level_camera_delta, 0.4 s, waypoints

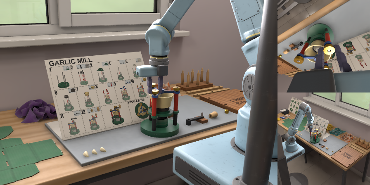R 74 304 1054, 0 100 -1, -95 0 -31, 26. Base. Camera 1252, 0 29 96, 100 -1 0

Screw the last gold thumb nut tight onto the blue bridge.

R500500497500524501494 B500500500
